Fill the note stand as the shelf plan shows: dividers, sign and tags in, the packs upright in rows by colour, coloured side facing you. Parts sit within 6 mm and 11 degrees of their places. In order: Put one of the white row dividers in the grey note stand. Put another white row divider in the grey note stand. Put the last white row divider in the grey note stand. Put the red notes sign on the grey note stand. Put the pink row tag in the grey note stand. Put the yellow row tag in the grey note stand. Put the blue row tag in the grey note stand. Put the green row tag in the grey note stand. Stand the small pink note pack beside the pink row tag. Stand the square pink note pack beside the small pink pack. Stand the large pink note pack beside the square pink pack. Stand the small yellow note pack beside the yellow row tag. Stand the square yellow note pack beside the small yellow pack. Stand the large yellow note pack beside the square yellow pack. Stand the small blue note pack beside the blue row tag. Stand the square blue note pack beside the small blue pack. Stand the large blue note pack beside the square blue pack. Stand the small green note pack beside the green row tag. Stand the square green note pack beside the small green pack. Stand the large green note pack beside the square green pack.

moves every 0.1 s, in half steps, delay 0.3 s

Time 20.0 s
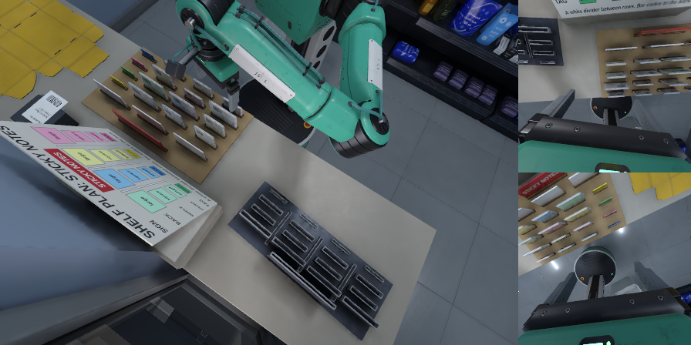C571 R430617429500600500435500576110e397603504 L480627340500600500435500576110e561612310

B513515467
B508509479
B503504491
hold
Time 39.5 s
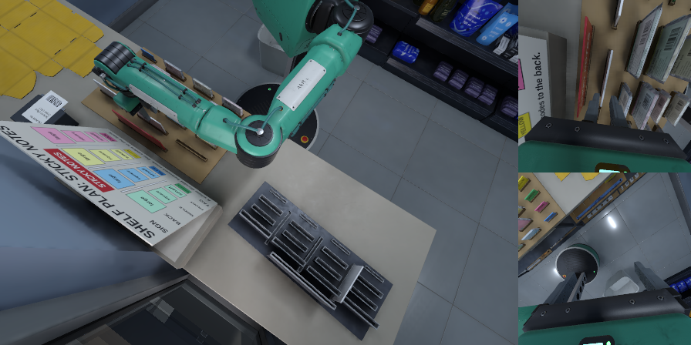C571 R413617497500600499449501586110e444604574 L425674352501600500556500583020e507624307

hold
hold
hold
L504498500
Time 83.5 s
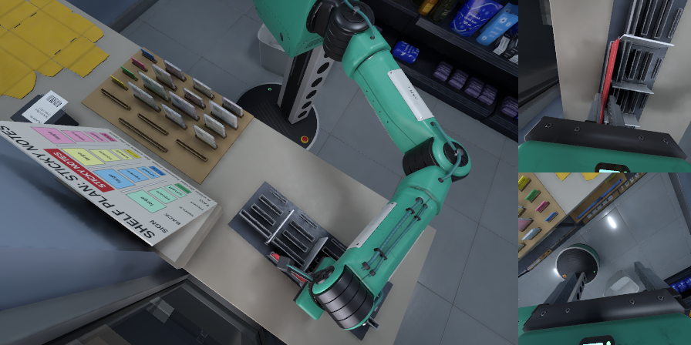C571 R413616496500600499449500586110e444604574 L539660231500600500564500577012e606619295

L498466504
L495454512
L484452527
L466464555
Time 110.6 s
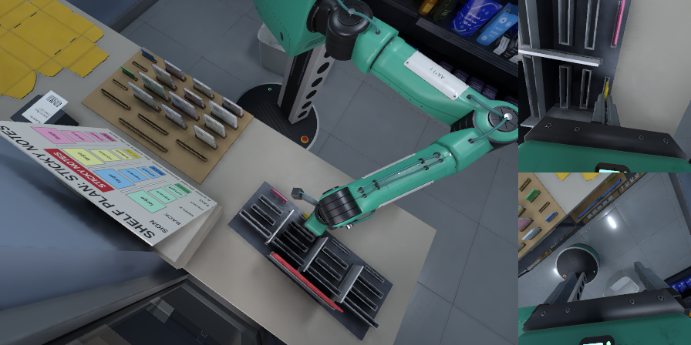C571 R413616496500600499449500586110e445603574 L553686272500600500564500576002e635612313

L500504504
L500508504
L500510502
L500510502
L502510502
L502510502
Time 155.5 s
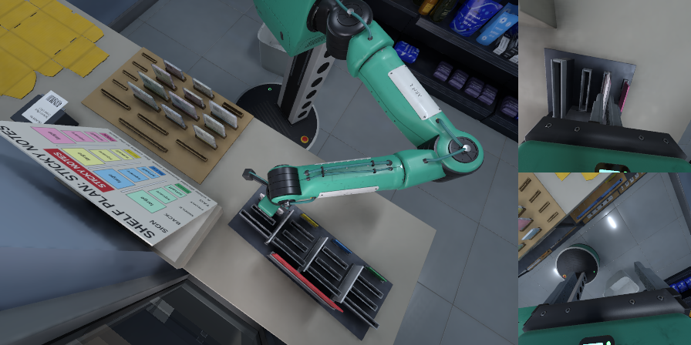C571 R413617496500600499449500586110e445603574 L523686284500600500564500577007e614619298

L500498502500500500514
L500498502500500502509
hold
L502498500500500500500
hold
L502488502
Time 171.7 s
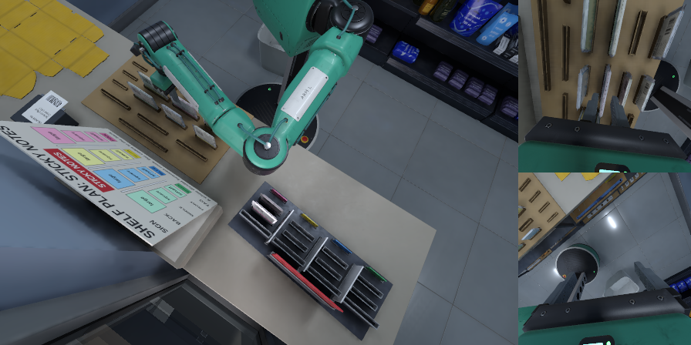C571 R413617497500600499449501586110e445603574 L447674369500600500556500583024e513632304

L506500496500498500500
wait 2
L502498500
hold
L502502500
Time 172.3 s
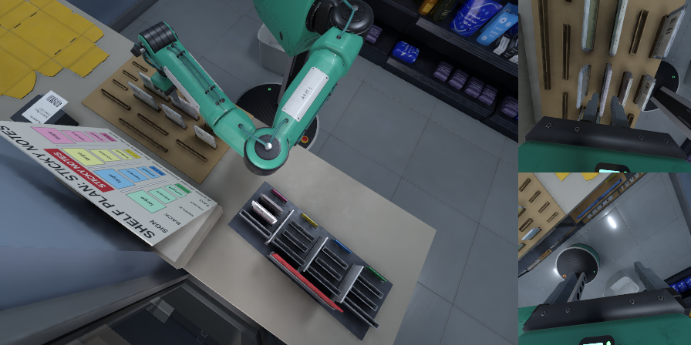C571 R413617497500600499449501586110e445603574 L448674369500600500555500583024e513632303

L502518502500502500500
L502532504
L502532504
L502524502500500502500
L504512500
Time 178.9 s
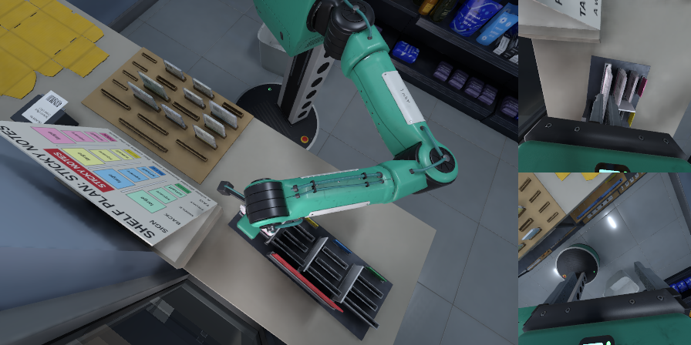C571 R413616496500600499449500586110e445603574 L510663268500600500565500576007e599620292

L502508500
L502510500
L502510502
L502510502
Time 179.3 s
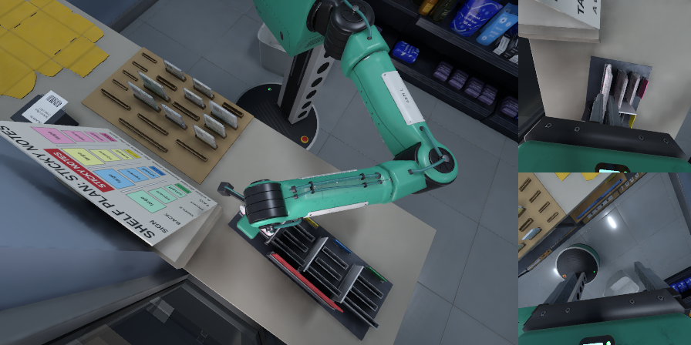C571 R413616496500600499449500586110e445603574 L510666269500600500565500576007e600621292

L500510502
L500510502
L502508502
L502508500
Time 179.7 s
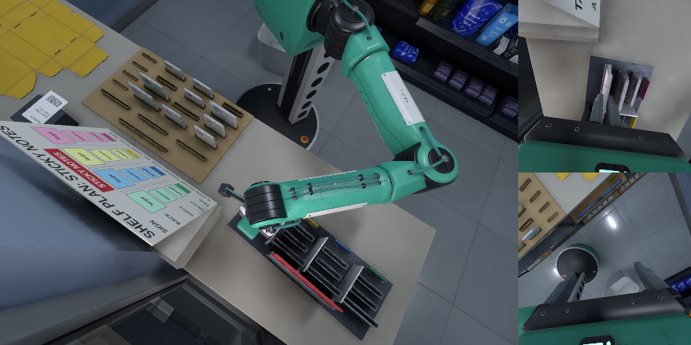C571 R413616496500600499449500586110e445603574 L510668269500600500565500576007e600621292

L502510500
L500510502
L502498502
hold
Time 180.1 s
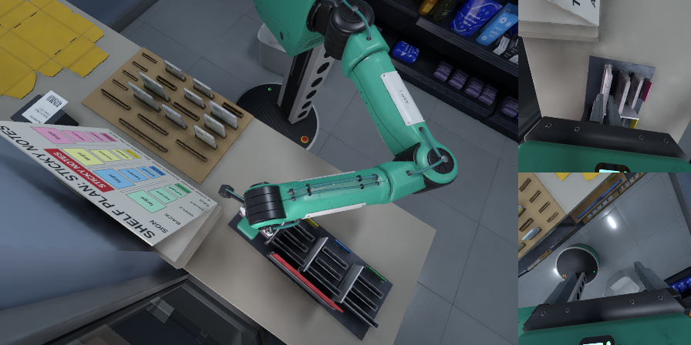C571 R413616496500600499449500586110e445603574 L510671268500600500565500576007e600621292

hold
hold
hold
hold
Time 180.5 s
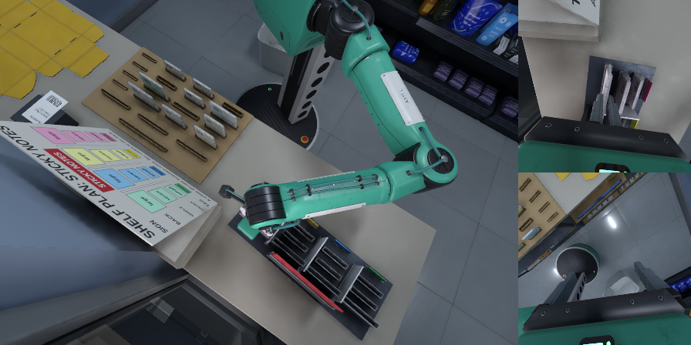C571 R413617496500600499449500586110e445603574 L510671268500600500565500576007e600621292

L500498502500500500514
L500498502500500500509
hold
hold
hold
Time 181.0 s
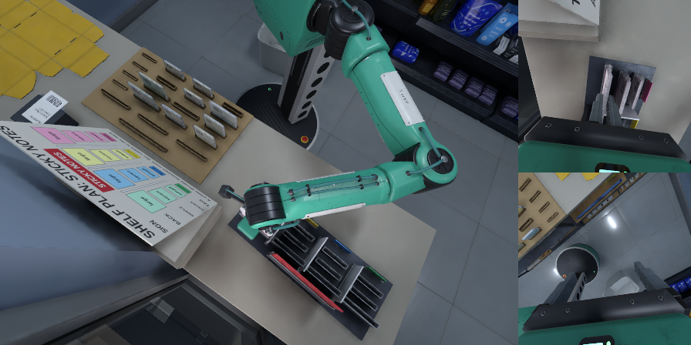C571 R413616496500600499449500586110e445603574 L510671269500600500565500576016e600621292

L502484502
L502470502
L499460514
L496458530
L489468561
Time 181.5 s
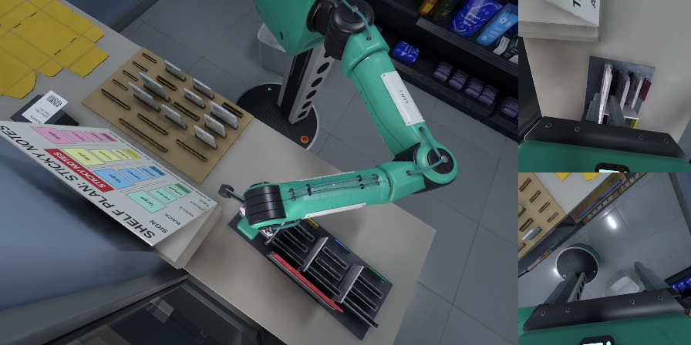C571 R413616496500600499449500586110e445603574 L510669269500600500565500576016e600621292

L481484588500500500508
L474496604
L469500609502498500500
L463502607502496500500
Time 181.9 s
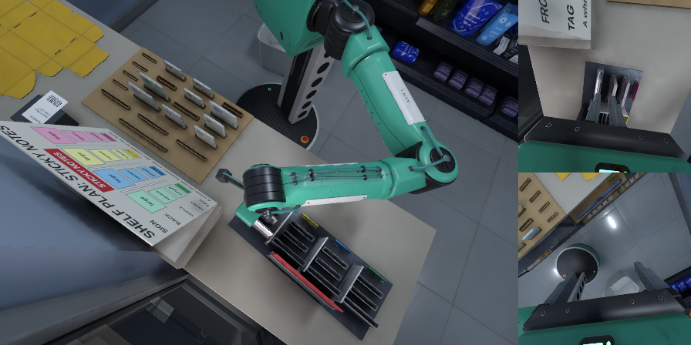C571 R413616496500600499449500586110e445603574 L508662277500600500564500576017e600620292

L456504604502496500500e443506485
L452508600500496500500e432504483
L448510601500494500500
L446510599502494500500
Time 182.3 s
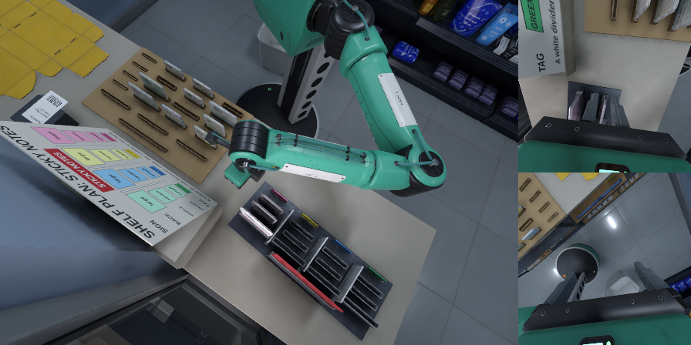C571 R413616497500600499449500586110e445603574 L501663300500600500563500578024e594622290

L442510599502494500500
L442510597
L441510595500496502500
L441510593500494502500
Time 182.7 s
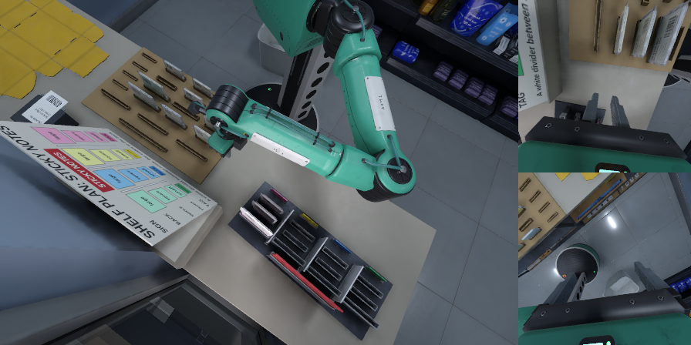C571 R413617497500600499449500586110e445603574 L489665321500600500560500580024e578624287

L439512595e387508515
L439512595502496500500e385508523
L441510593
L445510595
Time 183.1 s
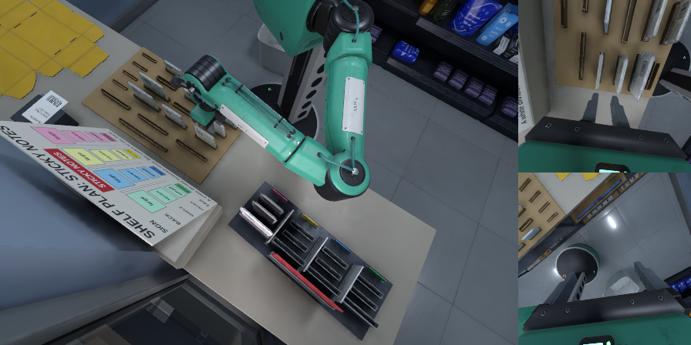C571 R413617497500600499449500586110e445603574 L476667341500600499557500582024e555627288

L448510597
L453512594
L459514588
L469514569
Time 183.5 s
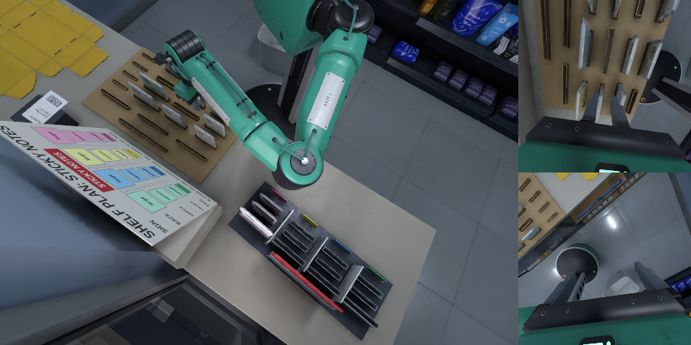C571 R413617497500600499449500586110e445603574 L464670361501600500556500583024e531629294

L482512548
L492506525
hold
L502498500
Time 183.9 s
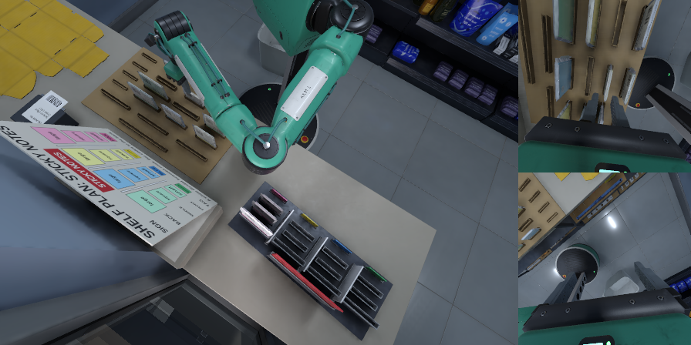C571 R413617497500600499449501586110e445603574 L455673378501600500556500583024e512632304

hold
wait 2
L504498498
hold
L504500498
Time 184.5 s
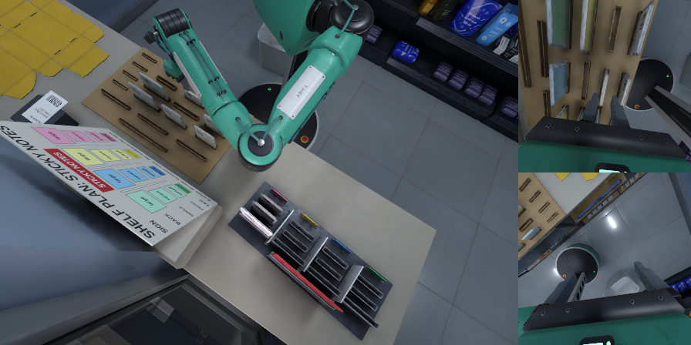C571 R413617497500600499449501586110e445603574 L455674380500600500556500583024e510633306

hold
hold
hold
L502518500
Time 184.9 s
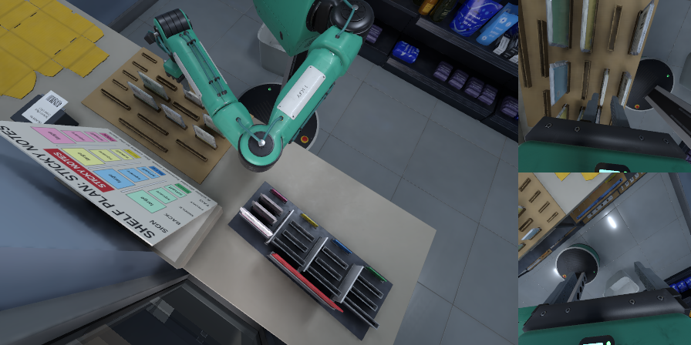C571 R413617497500600499449501586110e445603574 L455674380500600500556500583024e510633306

L502540498500502500500e504514500
L502554498
L502556498
L504546500
L504530500
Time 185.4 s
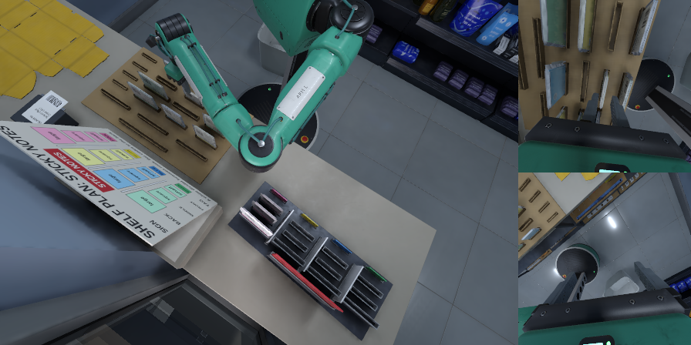C571 R413617497500600499449501586110e445603574 L455678380500600500556500583024e510634306

L502514500
hold
hold
L502498500500500500476
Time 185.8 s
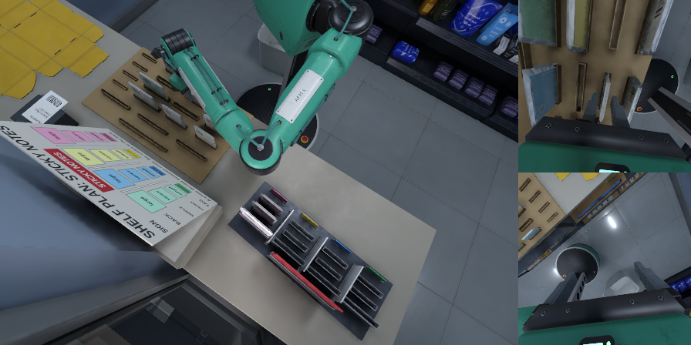C571 R413617497500600499449501586110e445603574 L455688380500600500557500582024e512639306

hold
hold
L504498500
hold
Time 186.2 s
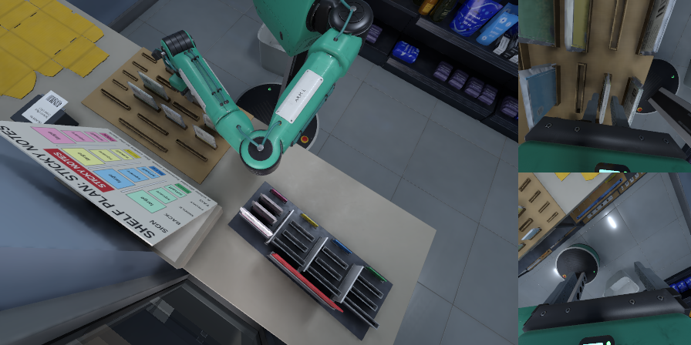C571 R413617497500600499449501586110e445603574 L455689380500600500556500583013e512640306

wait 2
L502484500
L502466500
L502444500
L502428498
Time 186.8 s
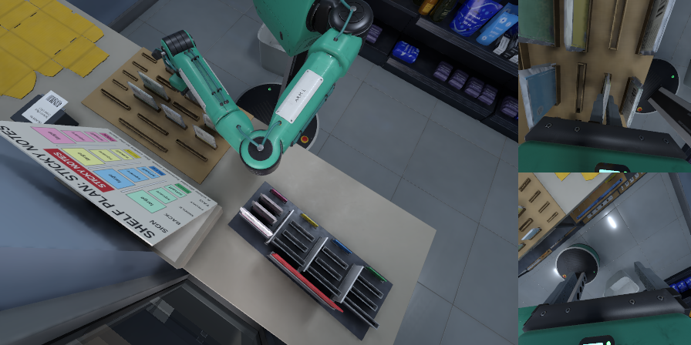C571 R413617497500600499449501586110e445603574 L455689380500600500556500583007e512640306

L506416496
L509416489
L527430468
L546450446
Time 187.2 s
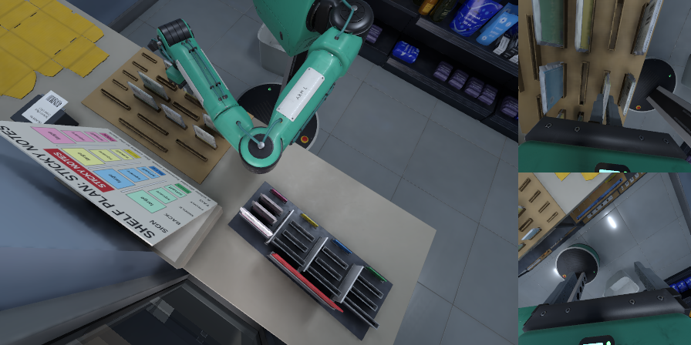C571 R413617497500600499449501586110e445603574 L455678380500600500556500583007e511635306

L562472427e582482451
L570488418500500500500
L571496412
L571498412500502500500
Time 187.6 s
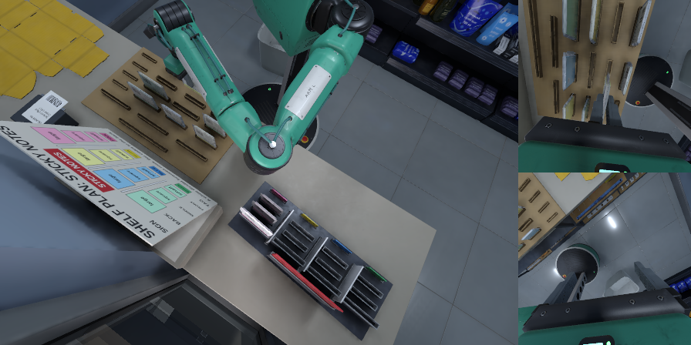C571 R413617497500600499449501586110e445603574 L460664374500600500557500582007e516627301

L571500414
L573500414500504498500
L571498414
L571498414498504500500
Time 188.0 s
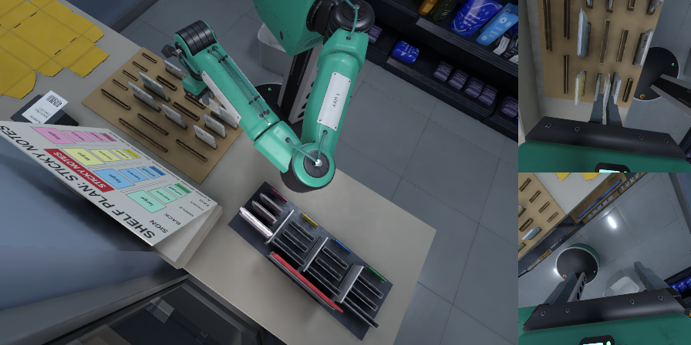C571 R413617497500600499449501586110e445603574 L474662355500600500557500582007e539626291

L571500414498504500500
L571498414500504500500
L571500414500504500500
L571500412498504500500
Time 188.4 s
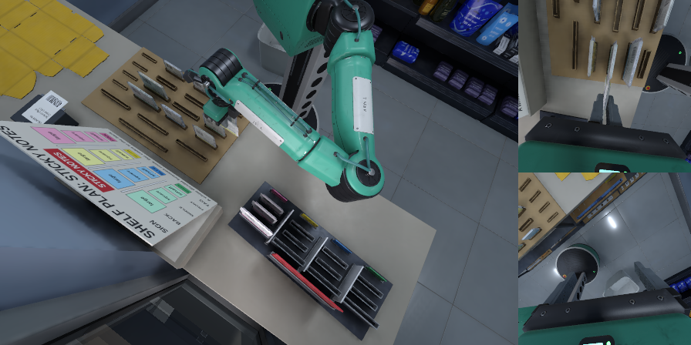C571 R413617497500600499449501586110e445603574 L489662337500600500559500581007e565626287

L571502414498504500500
L571502414500504500500
L571500414500504500500
L569500416
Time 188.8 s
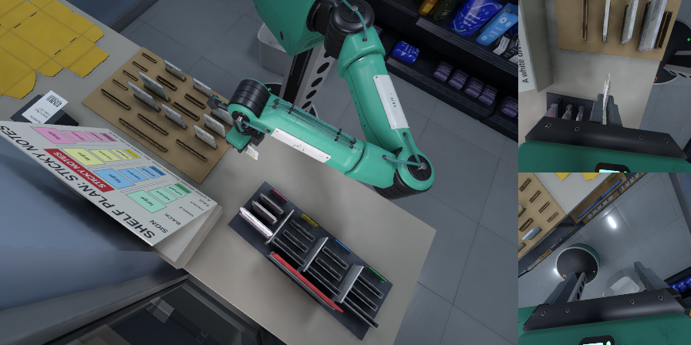C571 R413617497500600499449501586110e445603574 L503662318500600500562500579007e591623290

L569502416498502498500
L571502414
L571502414
L569500416e548492528
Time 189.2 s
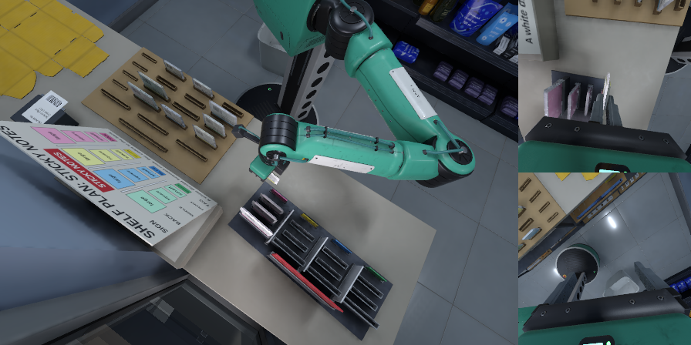C571 R413616496500600499449501586110e445603574 L518663300500600501564500577007e611619297

L569502416e538496525
L566504418e528496520
L558514429
L548526444
